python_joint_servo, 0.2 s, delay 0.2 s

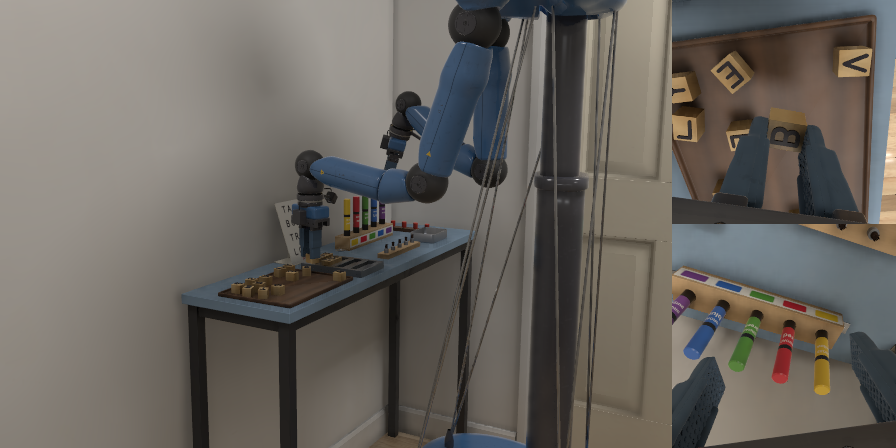R joints 26 -9 138 0 -110 -35, 372 -357 224, 29 -14 -95, -13 97 -19, 94. L joints -17 11 89 0 -100 73, 487 92 78, 0 0 -100, -83 56 0, 25. Torso joints 765. Base. Camera -67 2035 531, 24 -95 -18, -97 -24 0
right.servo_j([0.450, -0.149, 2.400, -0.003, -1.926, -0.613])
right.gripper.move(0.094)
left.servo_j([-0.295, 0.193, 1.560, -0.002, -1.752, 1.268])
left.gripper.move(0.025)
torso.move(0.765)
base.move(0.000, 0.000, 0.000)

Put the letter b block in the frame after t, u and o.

left.servo_j([-0.414, 0.223, 1.536, -0.001, -1.756, 0.644])
left.gripper.move(0.000)
